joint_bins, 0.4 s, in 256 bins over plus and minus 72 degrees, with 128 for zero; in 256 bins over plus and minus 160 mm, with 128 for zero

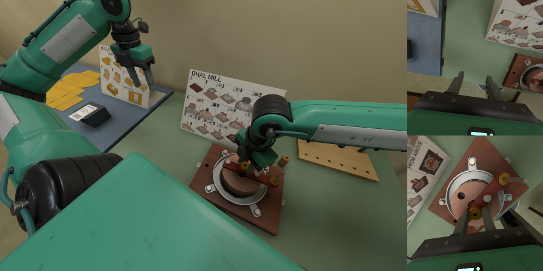R joints 103 11 -94 120 -80 82 -41, 369 49 150, 0 1 -100, -52 -86 0, 32. L joints 135 88 -103 122 110 -116 49, 368 460 300, 0 0 -100, 17 -99 0, 53. Torso joints 561. Base. Camera 118 45 548, 54 36 -76, 56 -83 0

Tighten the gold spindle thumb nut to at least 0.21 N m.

131 128 125 128 130 125 178 49 128 128 128 128 128 128 128 124 128 128 128 128
